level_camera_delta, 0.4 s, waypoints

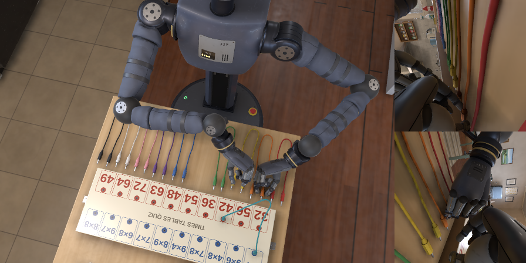R 120 1234 312, -11 74 -66, 97 -6 -23, 9, tips 15 30 125, 15 64 125, 7 44 74, -10 40 66, -21 40 60. L 206 1281 292, -22 57 -79, 97 5 -24, 8, tips 13 -30 124, 15 -63 125, 7 -43 74, -10 -40 66, -22 -39 59. Base. Camera 1291, -1 93 37, 100 1 0

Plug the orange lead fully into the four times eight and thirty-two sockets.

R500500500500500500499t500500500i500500500m500500500r500500499l500500500 L500502500501500500492t502494500i501509500m500500500r500500499l500500500 B500500500
